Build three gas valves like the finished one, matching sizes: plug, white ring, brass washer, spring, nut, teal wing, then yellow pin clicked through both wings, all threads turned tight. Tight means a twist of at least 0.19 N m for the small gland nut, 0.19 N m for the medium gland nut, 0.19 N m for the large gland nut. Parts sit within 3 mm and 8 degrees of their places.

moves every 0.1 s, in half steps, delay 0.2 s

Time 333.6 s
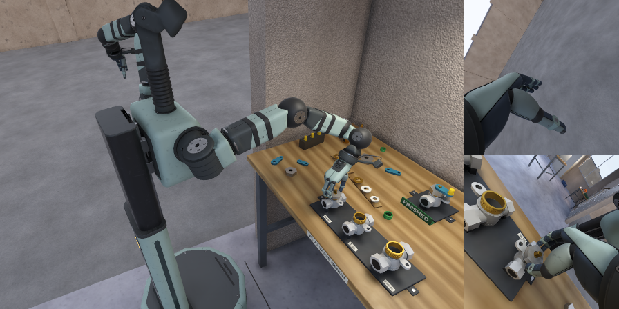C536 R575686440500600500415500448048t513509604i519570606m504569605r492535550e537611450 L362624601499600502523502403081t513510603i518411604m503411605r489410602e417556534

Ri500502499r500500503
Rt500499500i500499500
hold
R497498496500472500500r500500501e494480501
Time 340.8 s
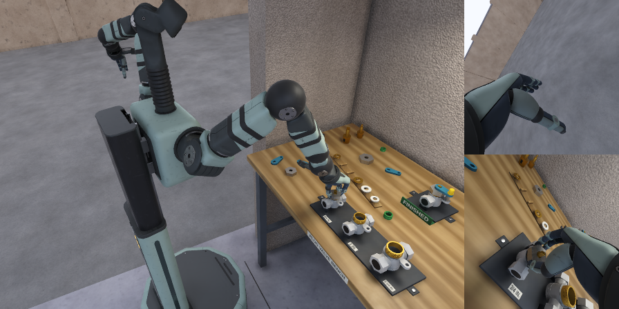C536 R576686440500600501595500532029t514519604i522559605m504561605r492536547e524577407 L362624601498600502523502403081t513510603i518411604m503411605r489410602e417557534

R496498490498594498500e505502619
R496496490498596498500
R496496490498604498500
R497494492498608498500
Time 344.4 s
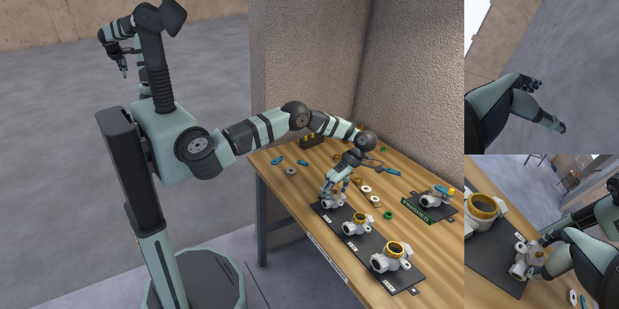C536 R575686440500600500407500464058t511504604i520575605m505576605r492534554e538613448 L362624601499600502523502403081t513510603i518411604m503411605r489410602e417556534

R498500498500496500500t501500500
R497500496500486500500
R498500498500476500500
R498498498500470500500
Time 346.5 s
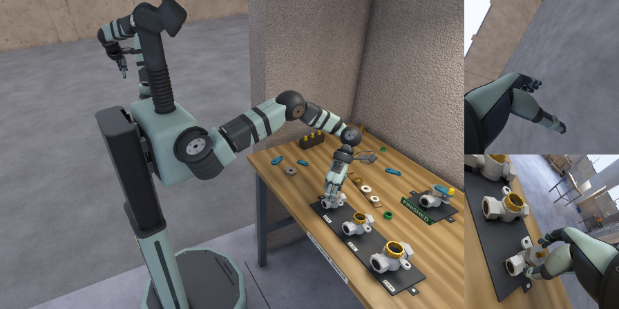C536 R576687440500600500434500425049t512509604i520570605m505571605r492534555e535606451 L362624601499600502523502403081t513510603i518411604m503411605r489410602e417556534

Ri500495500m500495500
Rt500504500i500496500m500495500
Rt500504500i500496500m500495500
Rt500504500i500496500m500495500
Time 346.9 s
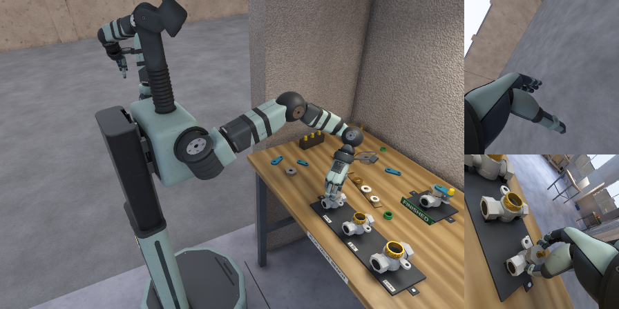C536 R576687440500600500434500425039t512513604i519564605m505565605r492534555e535606451 L362624601499600502523502403081t513510603i518411604m503411605r489410602e417556534

Rt500504500i500499500m500495500
Rt501506499i500497500m500497499
R498500498500504500500t502523494i499489498m500490497r500500498
R498500498500524500500t504537485i498481495m499483493
R500500498502546500500t504540481i498479493m499480491r500500497
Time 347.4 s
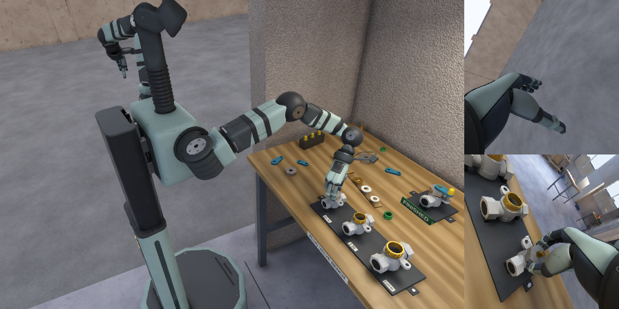C536 R576687440500600500434500425033t513516604i520562605m505562605r492534555e535607451 L362624601499600502523502403081t513510603i518411604m503411605r489410602e417556534

R498498498502556500500t505541481i498478493m499478491
R496498501502556500500r500500498
R494498503500536500500t511540481m499476490r500500498
R495498505500516500500t515540481i496481494r500500498
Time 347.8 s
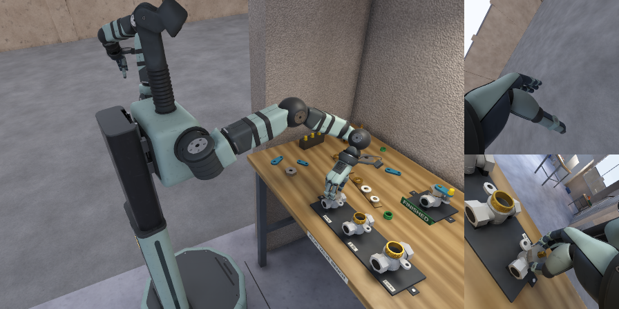C536 R576687439500600500414500449029t506519603i521558605m505562605r492534552e538613449 L363624601499600502523503403081t513510603i518411604m503411605r489410602e417556534

R497498505
Rt517540480i495481493r500500498
hold
hold
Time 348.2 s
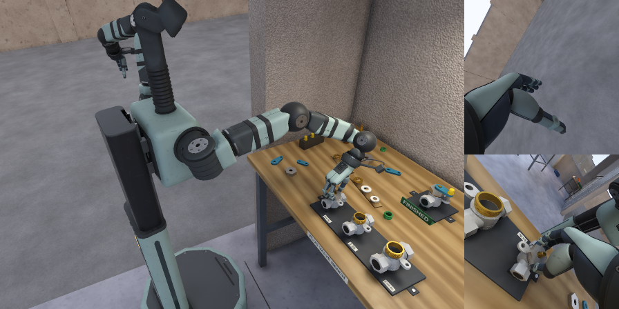C536 R576687439500600499409499459027t505520603i522558605m503561605r492534550e538614449 L362624601499600502523503403081t513510603i518411604m503411605r489410602e417556534

Rt509522494i498489497m501488496
Rt499500500i500499500m500499500r500500501
Rt500499500i501500500m500501500
hold
Rt501500500i499500500
Rt501499500i499500500m500501500
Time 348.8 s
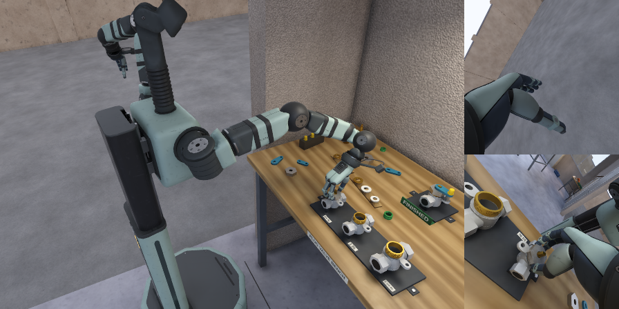C536 R576687440500600499409499459031t504518603i522561605m503563605r492534550e538614449 L362624601499600502523503403081t513510603i518411604m503411605r489410602e417556534

Rt501495500i499504500m500505500
Rt505490500i498508499m501509499r500500503
Rt506490501i498512499m501511500r500500504
Ri498508500m502507500r500500504
Rt504497500i499503500m501503500r500500503
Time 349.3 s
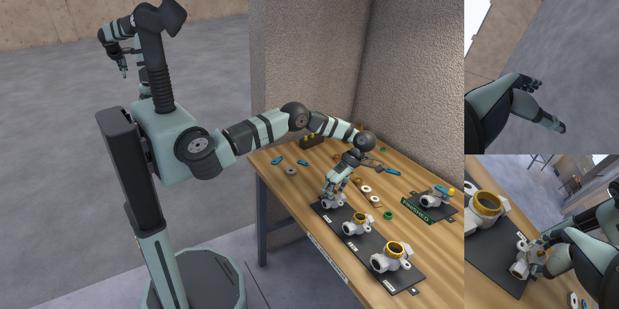C536 R576687440500600500409500460048t508510604i521569605m504571605r492533552e538614449 L362624601499600502523502403081t513510603i518411604m503411605r489410602e417556534

Rt502500500m501499500
R498482498500498500500m501498500
R496454503500492500500
R494444513502476500500t501505500i500496500m500497500
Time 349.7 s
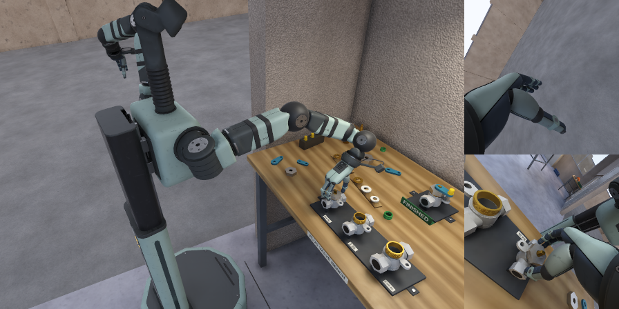C536 R576687440500600500409499460053t512507604i520572605m505573605r492533555e538613449 L362624601499600502523502403081t513510603i518411604m503411605r489410602e417556534

R488460528500454500500t501506500i500493500m500494500
R486482539500438500500i500490500m500491500
R487492545500432500500t500505500i500495500m500495500
R488498542498432500500t500504500i500495500m500495500
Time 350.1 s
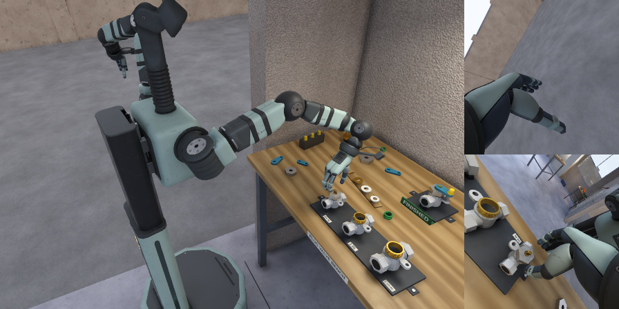C536 R575678444500600500421500439044t513511604i520567605m505569605r492533555e532604455 L362624601499600502523503403081t513510603i518411604m503411605r489410602e417556534

R488502542498430500500m500496500
R488504542500430500500t500504500
R488504542500432500500t500509499i500496500m500496499
R490506540500432500500t500500501i500499500m500499500
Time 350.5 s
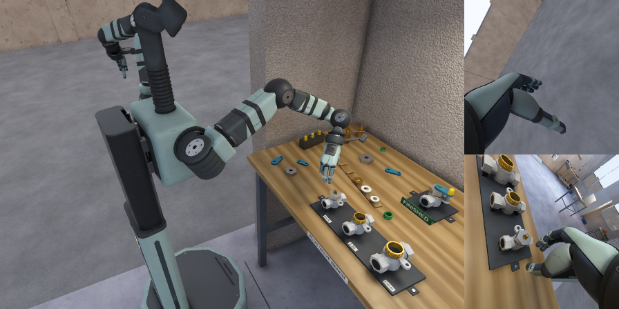C536 R572678456500600500467500406033t513516604i520561605m505562605r492533555e525596460 L362624601499600502523502403081t513510603i518411604m503411605r489410602e417556534

R490508540500432500500t500501500m500499500
R490510542500432500500t500498500m500501500
R488510542500432498500t500499500i500501500
R490510540500432498500
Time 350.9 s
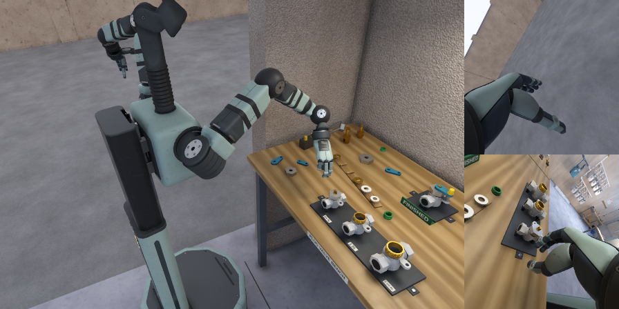C536 R570679464500600500511500401029t513519604i520560605m505560605r492533555e519589463 L362624601499600502523502403081t513510603i518411604m503411605r489410602e417556534

R490508540500434500500
R490510542500434500500
R490512542500432500500
R490512542500432500500
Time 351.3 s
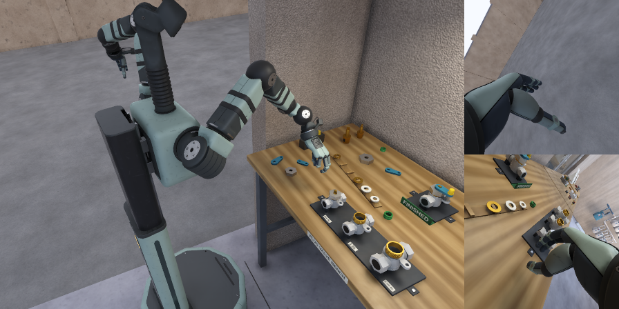C536 R567682475500600500563500422030t513518604i520560605m505561605r492533555e513585464 L362624601499600502523502403081t513510603i518411604m503411605r489410602e417556534

R490512542500432500500e497490492
R490512542500430500500
R490514542500432500500
R490516542500432500500
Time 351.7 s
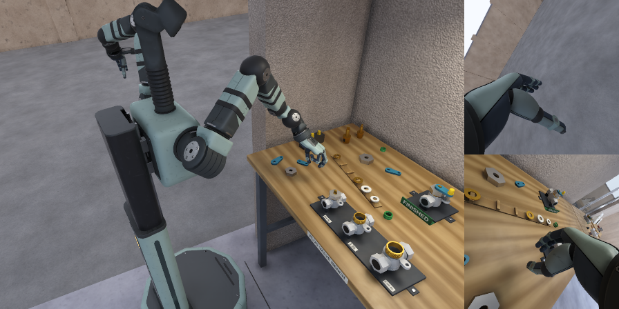C536 R565685483500600500590500457031t513518604i520561605m505561605r492533555e511582463 L362624601499600502523502403081t513510603i518411604m503411605r489410602e417556534

R490516542500432500500
R490514542498432500500
R488516542498430500500
R488518542500432502500
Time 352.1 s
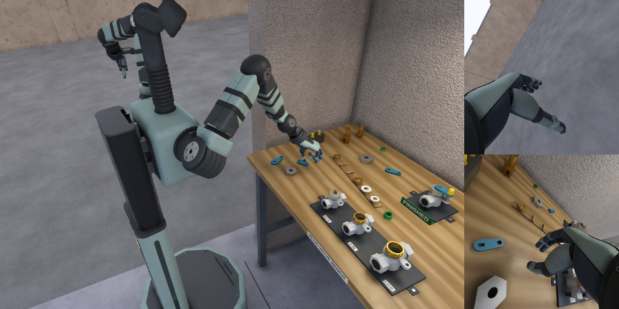C536 R563688493500600500600500506031t513518604i520561605m505561605r492533555e512581462 L362624601499600502523502403081t513510603i518411604m503411605r489410602e417556534

R490518540500432502500
R490518540500432500500
R490520540500434500500
R491520532500448500500
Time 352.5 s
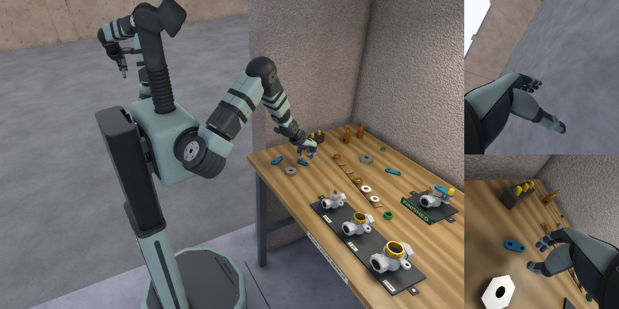C536 R561692502500600500584500554031t513518604i520561605m505561605r492533555e517583458 L362624601499600502523502403081t513510603i518411604m503411605r489410602e417556534

R495520519500466500500
R497516509500482500500
hold
hold
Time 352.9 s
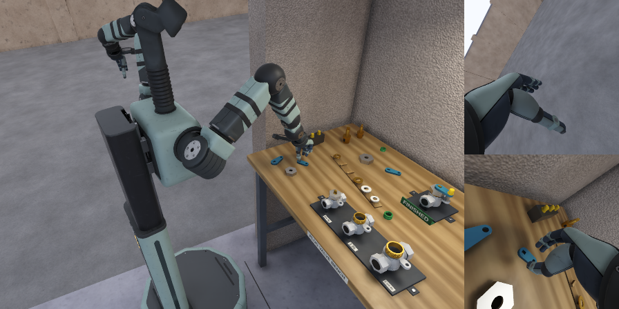C536 R559696509500600500562500579031t513518604i520561605m505561605r492533555e522588458 L362624601499600502523502403081t513510603i518411604m503411605r489410602e417556534

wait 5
R500498498
hold
hold
R500510498
R498522500500502500500
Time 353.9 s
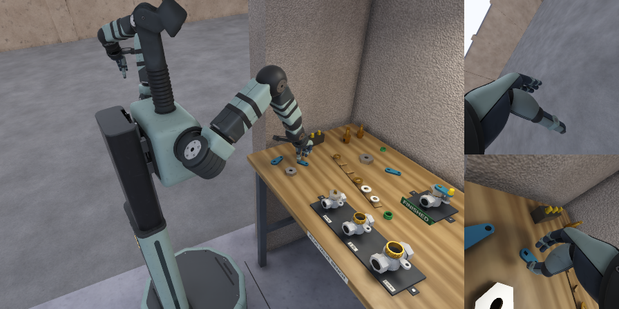C536 R560696509500600500561500579031t513518604i520561605m505561605r492533555e522588458 L362624601499600502523502403081t513510603i518411604m503411605r489410602e417556534

R498530500500504502500
R498528500t500502500i500499500m500499500
R500516498500502500500t500505500i500496500m500496500
R500506498
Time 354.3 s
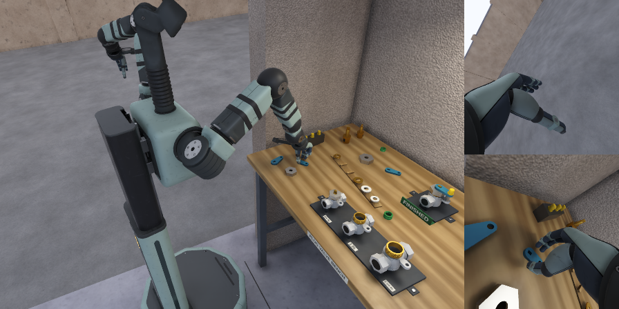C536 R559702510499600500563500578030t513518604i520560605m505561605r492533555e524592459 L362624601499600502523502403081t513510603i518411604m503411605r489410602e417556534

Rt500505500i500496500m500496500
Rt500505500i500496500m500496500
Rt500505500i500496500m500496500
Rt500506499i500496500m500496500
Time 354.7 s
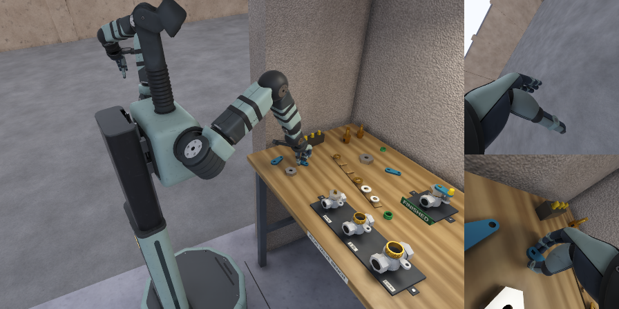C536 R559702510500600500563500578024t512520605i520556605m505557605r492533555e524593460 L362624601499600502523502403081t513510603i518411604m503411605r489410602e417556534

Rt500506499i500495500m500496500
Rt500502499i500501500m500500501
R499502496t501507498i500498499m500499499
Rt501513497i499496499m500496498r500500498
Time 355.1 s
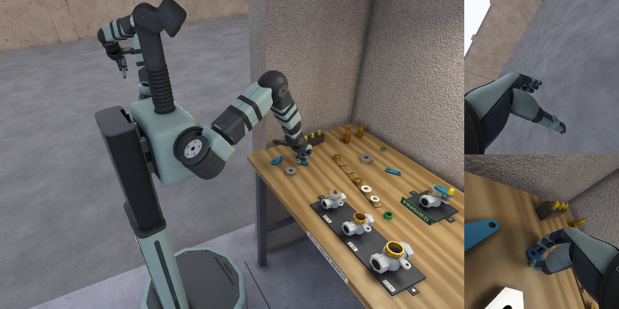C536 R559702510500600500563500578019t512522605i520553605m505553606r492533555e524593460 L362624601499600502523502403081t513510603i518411604m503411605r489410602e417556534

R499500496t502516496i499493498m500494497
Rr500500497
Rm499493497
R499498496r500500498
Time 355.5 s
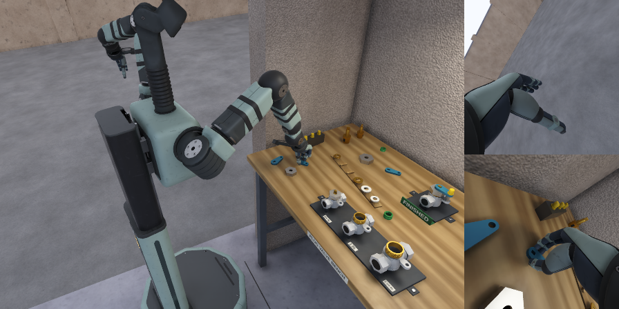C536 R559702510500600500563500578017t512524604i520553605m506553605r492533553e524593460 L362624601499600502523502403081t513510603i518411604m503411605r489410602e417556534

R499496496r500500498
R499492496
R500480498r500500498
R498470498
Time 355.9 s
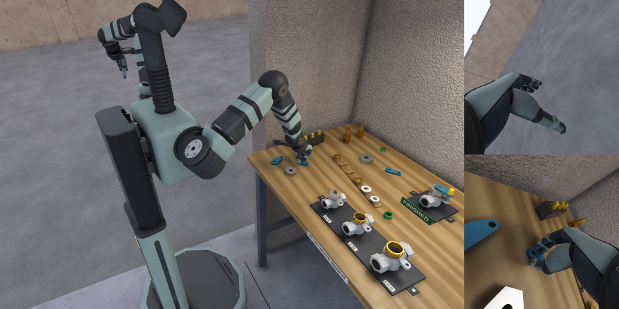C536 R559701509499600500563501578017t512524604i520553605m505553605r492534551e523592460 L362624601499600502523502403081t513510603i518411604m503411605r489410602e417556534

R498464498r500500498
R500464498
R500476498
Rt501514496i499492497r500501499
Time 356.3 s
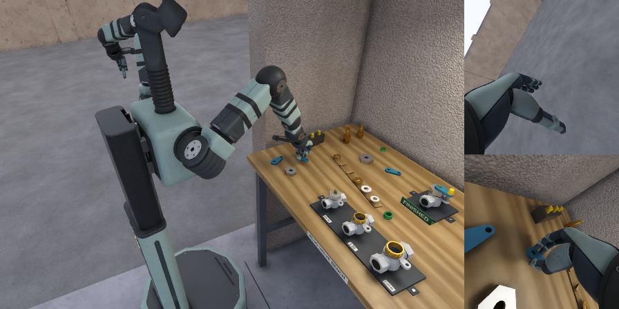C536 R559694509500600500563500578017t512524604i520553605m505553605r492534549e521587458 L362624601499600502523502403081t513510603i518411604m503411605r489410602e417556534

hold
hold
R504490475
R510480448502502500500r500501499
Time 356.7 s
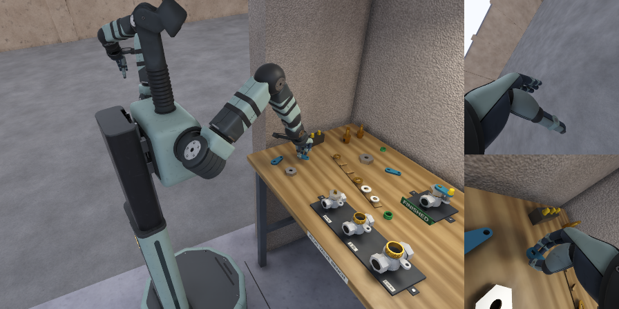C536 R559694510500600500563500578016t512524604i520553605m505553605r492534548e521587458 L362624601499600502523502403081t513510603i518411604m503411605r489410602e417556534

R518468420502504500500
R519464404502504500500
R524462395502506500500
R524462395502506502500
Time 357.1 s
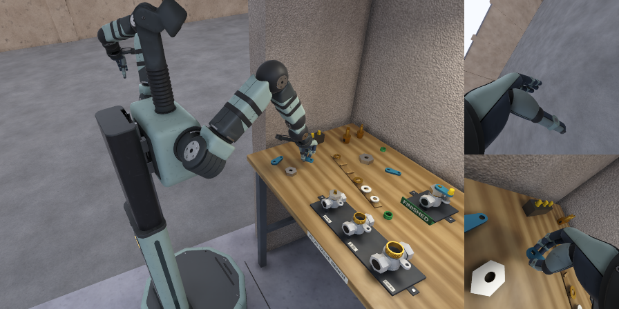C536 R563688495500600501565499576016t512524604i520553605m505553605r492535547e522580447 L362624601499600502523502403081t513510603i518411604m503411605r489410602e417556534

R524462393502504502500
R524464393502504500500
R523466391500504500500
R523468391500506500500
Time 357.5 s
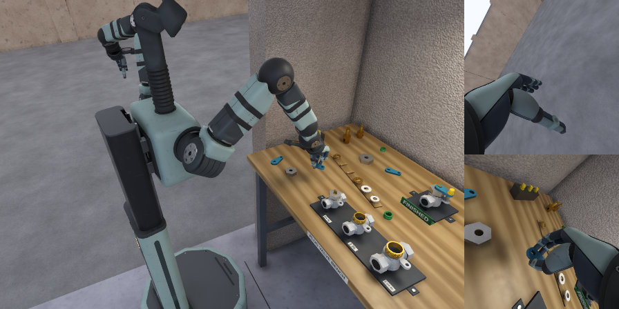C536 R569680473501600502568498574016t512524604i520553605m505553605r492535547e522574429 L362624601499600502523502403081t513510603i518411604m503411605r489410602e417556534

R524470393502506502500
R524474397
R522482407502504500500
R516494425
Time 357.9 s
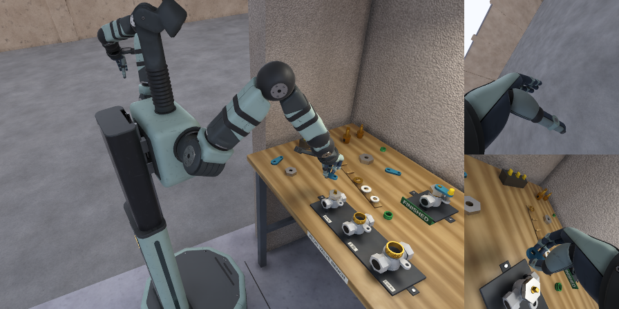C536 R575673448501600503570497571016t512524604i520553605m505553605r492535547e519571412 L362624601499600502523502403081t513510603i518411604m503411605r489410602e417556534

R512510447500502500500
R507522468500502500500
R502526486
R499520496
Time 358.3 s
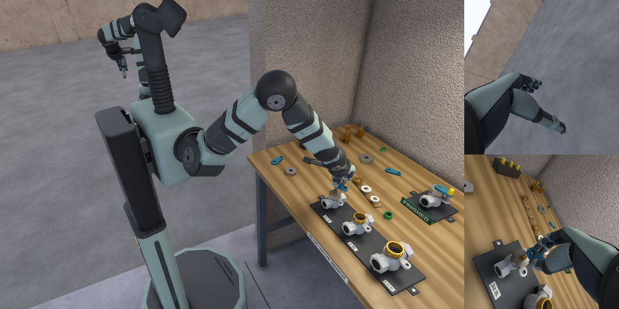C536 R578676438501600504572497570016t512524604i520553605m505553605r492535547e520573404 L362624601499600502523503403081t513510603i518411604m503411605r489410602e417557535

R498512498
hold
R498498500
hold
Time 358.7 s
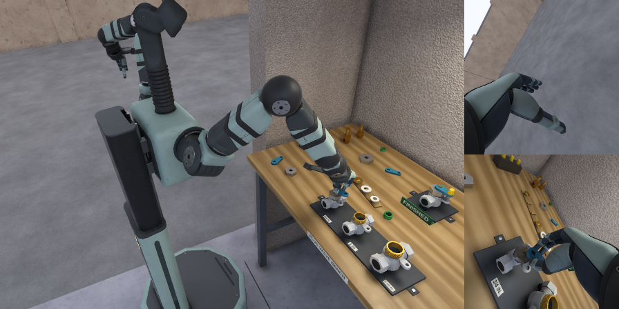C536 R578679437501600504572496570016t512524604i520553605m505553605r492535547e522575404 L362624601499600502523503403081t513510603i518411604m503411605r489410602e417556534

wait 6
R498498500
hold
hold
hold
R497498505500502500500
R497498509
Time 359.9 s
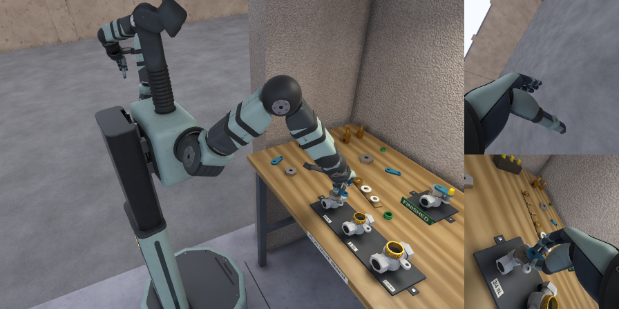C536 R578678438501600504572497570016t512524604i520553605m505553605r492535547e522575404 L362624601499600502523503403081t513510603i518411604m503411605r489410602e417556534

R497498507500502502500
R498500500
R498504498500500500500
R498506498
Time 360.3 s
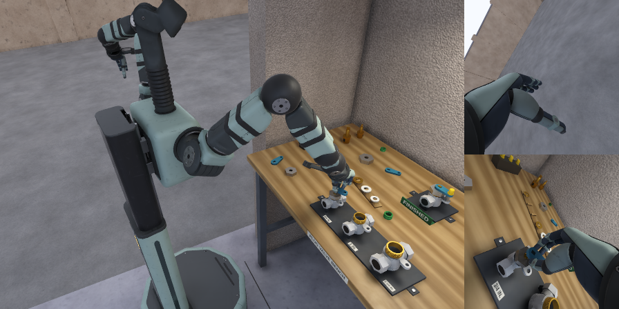C536 R578678439500600504573497569016t512524604i520553605m505553605r492535547e522575405 L362624601499600502523503403081t513510603i518411604m503411605r489410602e417556534

R500504498500508500500
R500502498500514500500
R498500498500502498500
R498498498500488498500
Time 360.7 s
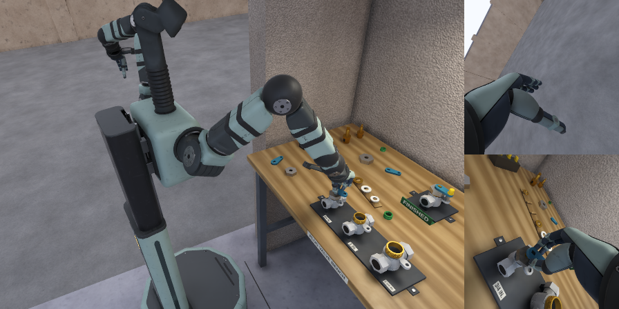C536 R578680439500600504576497565016t512524604i520553605m505553605r492535547e522575406 L362624601499600502523503403081t513510603i518411604m503411605r489410602e417556534

R498498498500482500500
R496498501500484500500
R496498503500496500500
R498498502500510500500
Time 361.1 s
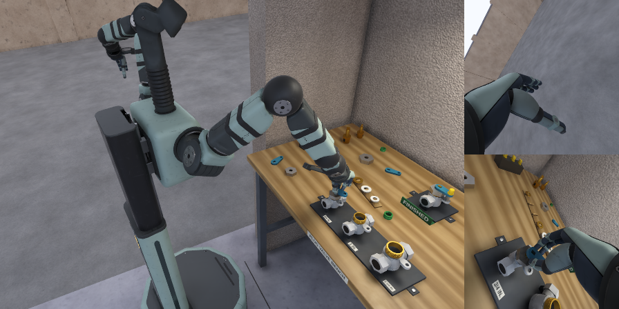C536 R578680439501600504569497572016t512524604i520553605m505553604r492535547e523576405 L363624601499600502523503403081t513510603i518411604m503411605r489410602e417556534

R498502500
R498504500
hold
hold
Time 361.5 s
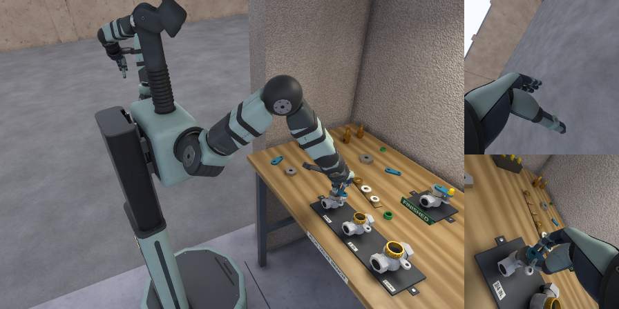C536 R578680439501600503572497569016t512524604i520553605m505553605r492535547e523576405 L362624601499600502523503403081t513510603i518411604m503411605r489410602e417556534

hold
R498500500
hold
hold
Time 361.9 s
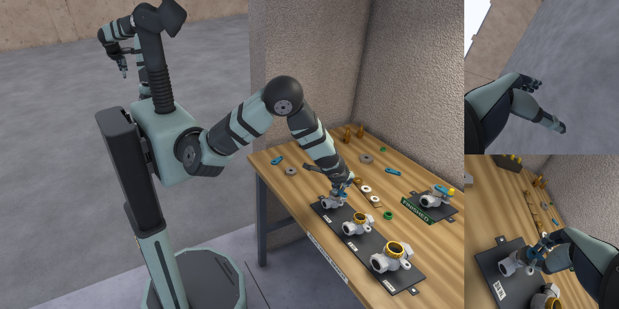C536 R578680439501600504572497569016t512524604i520553605m505553605r492535547e523576405 L362624601499600502523503403081t513510603i518411604m503411605r489410602e417556534

R498506500497500496500t503521493i498489497m500490496r500501500
R498510500495502493500t504527489i497486495m500488494
R496508499495512495500
R496504499497522496500t504528489i498486495m499488494
